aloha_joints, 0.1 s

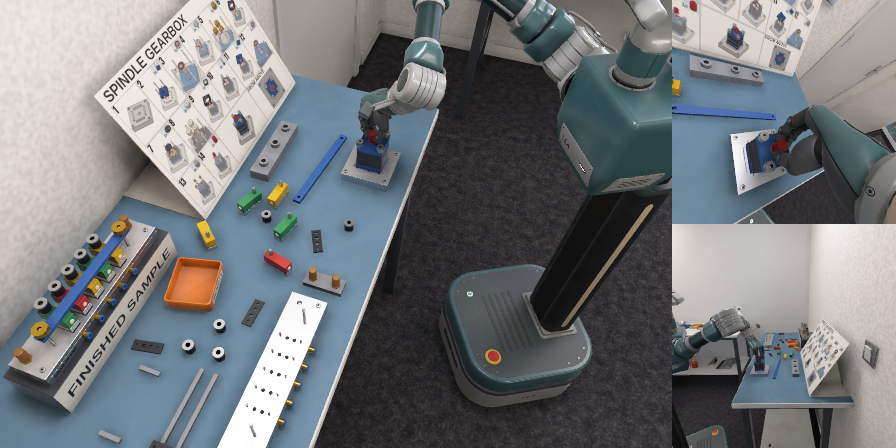R joints 124 32 -119 114 -90 101 -37, 483 -144 111, 1 -1 -100, 35 -94 2, 9, tips 15 35 123, 24 59 125, 5 58 124, -10 43 56, -22 42 51. Torso joints 602. Base. Camera 713 699 915, -11 -60 -79, -99 17 0
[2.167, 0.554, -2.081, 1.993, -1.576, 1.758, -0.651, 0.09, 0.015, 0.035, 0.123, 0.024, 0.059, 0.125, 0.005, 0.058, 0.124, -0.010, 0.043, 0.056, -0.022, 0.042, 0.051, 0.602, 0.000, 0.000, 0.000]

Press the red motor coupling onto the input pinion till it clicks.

[2.154, 0.553, -2.090, 1.995, -1.581, 1.749, -0.647, 0.00, 0.017, 0.056, 0.115, 0.022, 0.048, 0.121, 0.005, 0.048, 0.120, -0.010, 0.043, 0.056, -0.021, 0.041, 0.052, 0.601, 0.000, 0.000, 0.000]
